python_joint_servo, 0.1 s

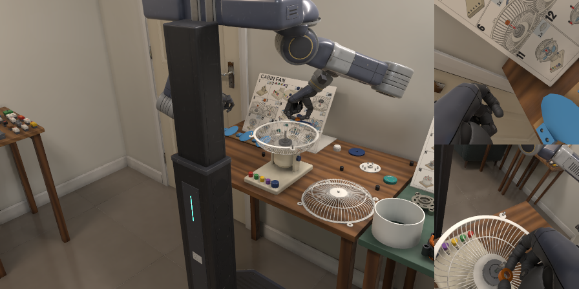R joints 43 66 -101 97 102 -73 -63, 319 -69 229, -15 -8 -99, -44 90 -1, 5, tips 18 32 106, 18 60 108, 6 45 63, -10 42 56, -22 42 51. L joints -78 -23 93 85 21 -46 -23, 443 441 96, 1 29 -96, -100 3 0, 27, tips 16 -18 106, 16 -76 107, 7 -44 74, -10 -40 66, -22 -39 59. Torso joints 757. Base. Camera -843 -822 811, 63 64 -44, 69 -72 -6
right.servo_j([0.744, 1.151, -1.756, 1.694, 1.778, -1.275, -1.096])
right.gripper.move(0.005)
right.move_thumb(0.018, 0.032, 0.106)
right.move_index(0.018, 0.060, 0.108)
right.move_middle(0.006, 0.045, 0.063)
right.move_ring(-0.010, 0.042, 0.056)
right.move_little(-0.022, 0.042, 0.051)
left.servo_j([-1.355, -0.403, 1.615, 1.480, 0.367, -0.800, -0.407])
left.gripper.move(0.027)
left.move_thumb(0.016, -0.018, 0.106)
left.move_index(0.016, -0.076, 0.107)
left.move_middle(0.007, -0.044, 0.074)
left.move_ring(-0.010, -0.040, 0.066)
left.move_little(-0.022, -0.039, 0.059)
torso.move(0.757)
base.move(0.000, 0.000, 0.000)

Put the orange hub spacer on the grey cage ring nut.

right.servo_j([0.648, 1.109, -1.769, 1.677, 1.735, -1.233, -1.060])
right.gripper.move(0.000)
right.move_thumb(0.018, 0.035, 0.105)
right.move_index(0.019, 0.055, 0.105)
right.move_ring(-0.011, 0.042, 0.057)
right.move_little(-0.021, 0.041, 0.051)
left.servo_j([-1.354, -0.402, 1.614, 1.477, 0.366, -0.796, -0.408])
left.move_ring(-0.010, -0.040, 0.067)
left.move_little(-0.021, -0.040, 0.059)
torso.move(0.758)
